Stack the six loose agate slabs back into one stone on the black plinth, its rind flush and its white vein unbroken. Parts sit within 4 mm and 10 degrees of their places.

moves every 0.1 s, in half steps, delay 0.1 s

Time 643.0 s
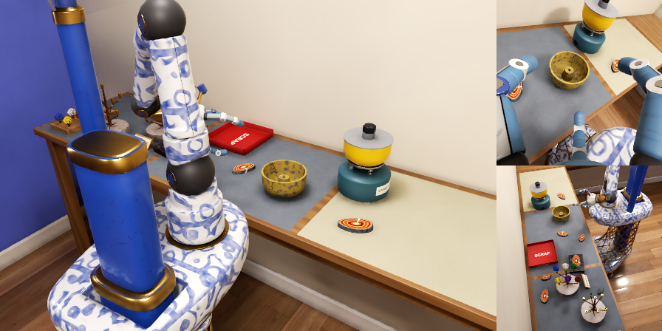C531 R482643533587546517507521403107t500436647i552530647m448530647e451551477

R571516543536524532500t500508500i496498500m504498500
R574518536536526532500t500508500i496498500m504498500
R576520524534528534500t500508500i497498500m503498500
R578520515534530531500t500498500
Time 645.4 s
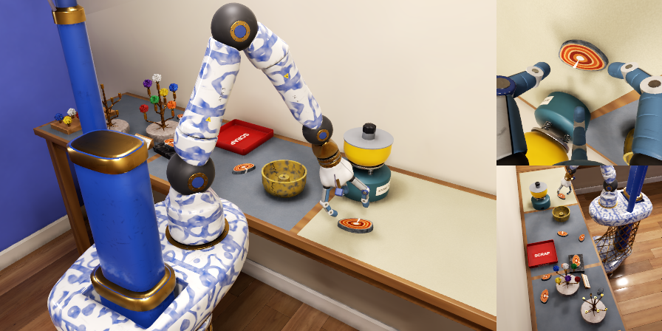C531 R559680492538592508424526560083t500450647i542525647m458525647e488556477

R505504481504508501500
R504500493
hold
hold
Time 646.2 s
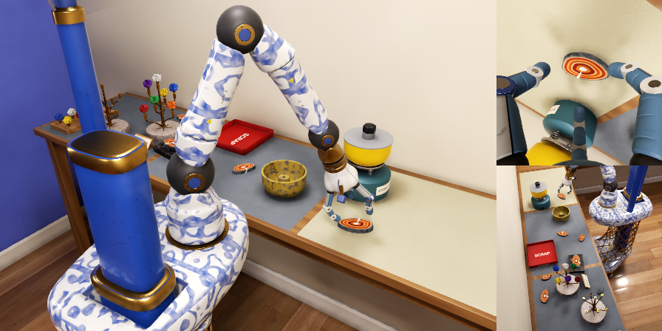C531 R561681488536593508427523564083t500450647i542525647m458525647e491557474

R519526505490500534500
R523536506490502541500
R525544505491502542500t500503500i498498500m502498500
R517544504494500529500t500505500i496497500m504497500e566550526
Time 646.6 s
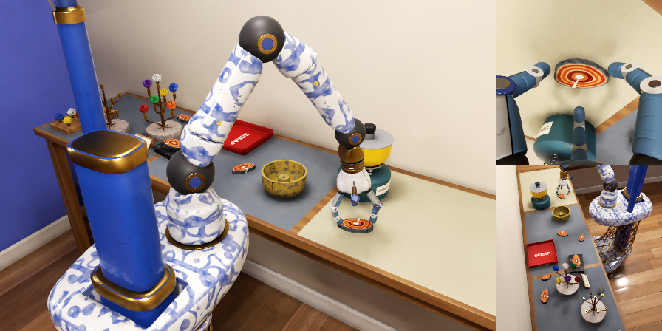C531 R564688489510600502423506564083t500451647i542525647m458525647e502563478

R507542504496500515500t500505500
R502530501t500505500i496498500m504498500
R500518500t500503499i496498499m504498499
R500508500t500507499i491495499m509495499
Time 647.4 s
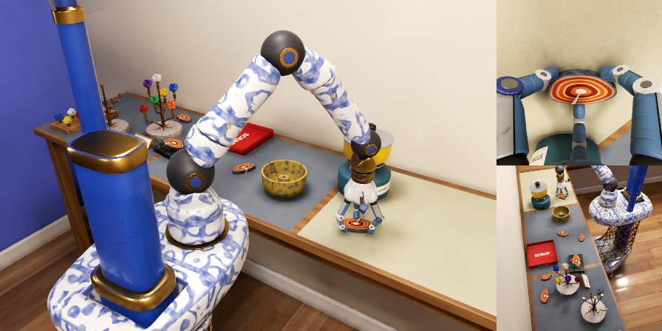C531 R566697489499600499423500564060t500462647i533519647m467519647e513572482

Rt500506498i490495497m510493497
Rt500508498i489494497m512493497
R500498500
R500486500i490496497
R497472500501504498500
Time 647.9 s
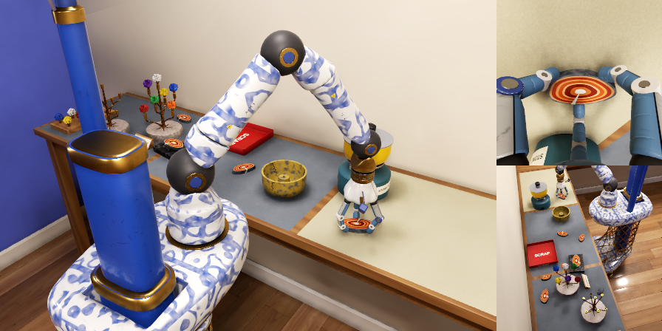C531 R566696490499600499423500564058t500463646i532517646m467519647e513572482

R493454502503514490500m512493496
R488438505508526481500i490498498
R482426509513538472500
R480422512517544467500m511494497
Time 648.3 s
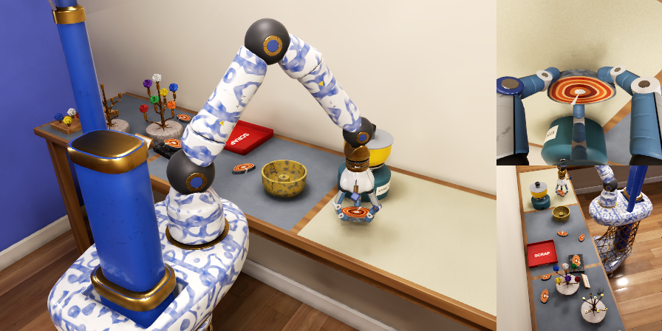C531 R565687490507600502430504572057t500464646i531517646m467518646e505565481

R480430512520542470500
R484442510519536474500
R491458505514526483500
R493474505509516489500
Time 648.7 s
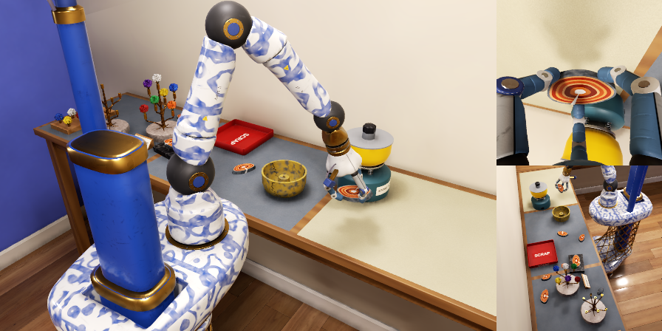C531 R561671493534594509459505591057t500464646i531517646m467519646e485555476

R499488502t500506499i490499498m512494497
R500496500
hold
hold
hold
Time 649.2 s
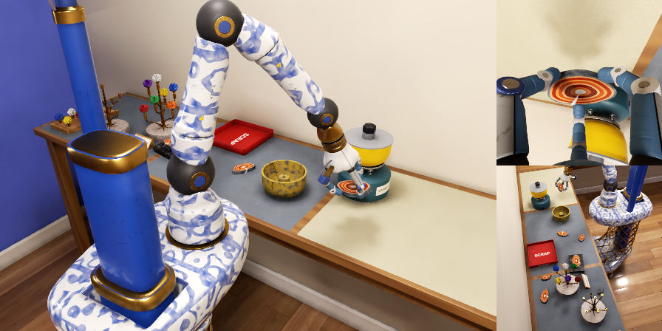C531 R561669493537592510464504593057t500464646i531518646m467519647e481553475

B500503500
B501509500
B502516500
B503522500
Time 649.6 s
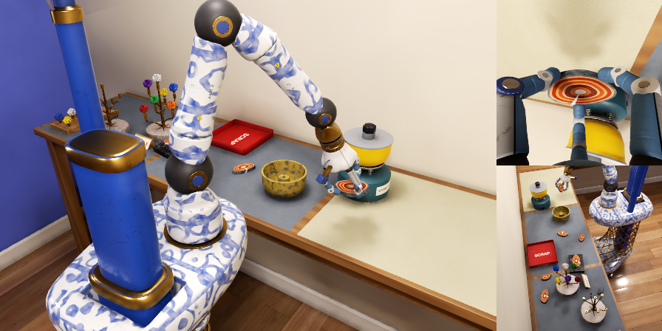C531 R559669495537592510464504593057t500464646i531518646m467519647e480553476

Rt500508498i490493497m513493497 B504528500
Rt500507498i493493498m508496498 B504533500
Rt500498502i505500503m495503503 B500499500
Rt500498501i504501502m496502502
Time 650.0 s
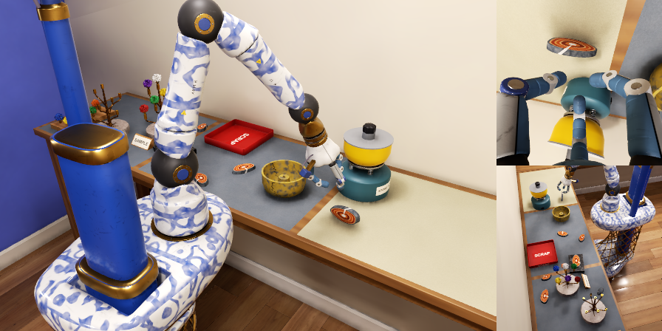C531 R549669503537592510464505593031t500474644i519511643m481511643e470553483

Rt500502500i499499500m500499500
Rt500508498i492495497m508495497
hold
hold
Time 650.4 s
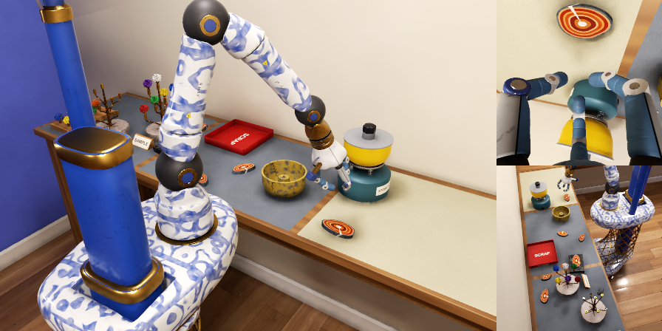C531 R553668497537592510464504593028t500476644i518510644m481511644e474553480

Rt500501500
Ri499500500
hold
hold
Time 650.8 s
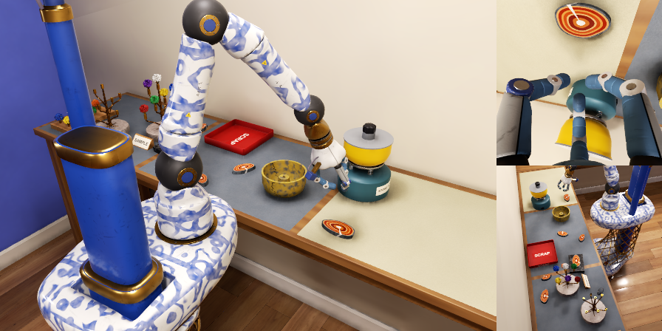C531 R553669498537592510464504593023t500478644i515509643m484509643e474553480

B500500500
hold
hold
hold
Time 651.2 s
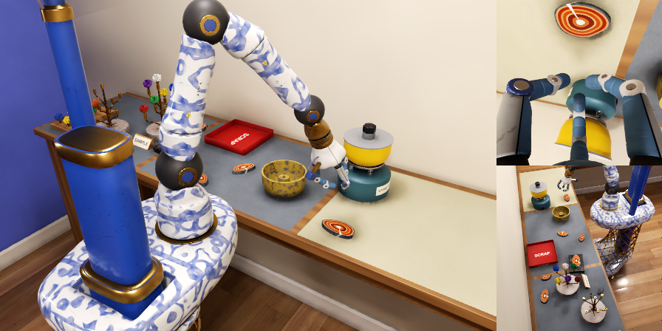C531 R553669498537592510464504593023t500478644i515509643m484509643e474553480

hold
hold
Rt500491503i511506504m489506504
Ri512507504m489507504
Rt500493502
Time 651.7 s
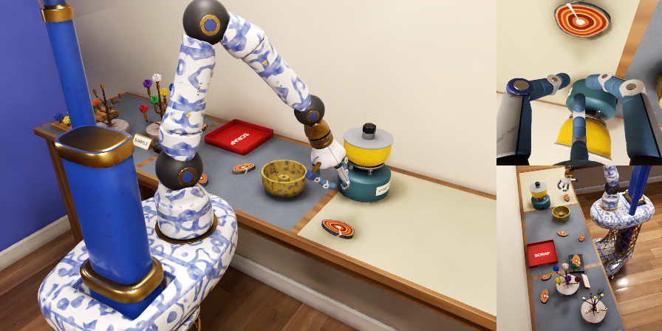C531 R553669498537592510464504593027t500476645i517510644m482510644e474553480

Rt500499500i503502500m497502501
R498502499502504501500t500495500i505503500m495503500
R498504496504510501500t500490500i509505500m491505500
R496508492509522502500t500485500i513507500m487507500
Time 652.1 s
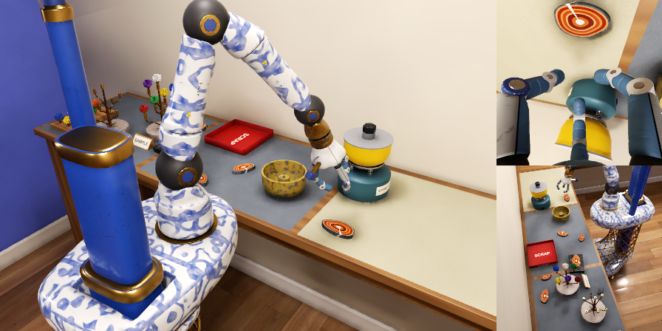C531 R553669498537592510465504593046t500469647i527516646m473516646e474553480

R495514488513534503500i510506500m489506500
R493518484515544504500
R493520481517548504500
R490520481519550505500t500499500
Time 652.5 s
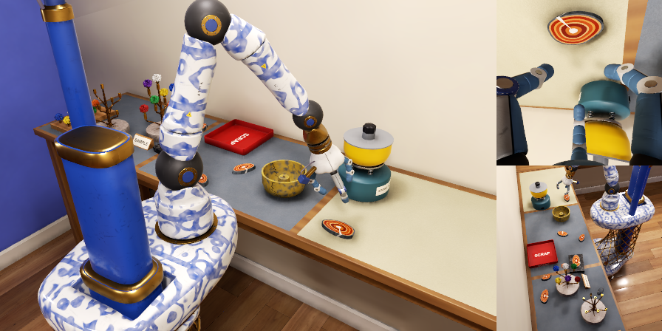C531 R552672496537592509488495599074t500455647i539522647m461523646e474553481

R490520481519552505500
R490522481519552505500
R491522480519550505500
R493520481517548504500
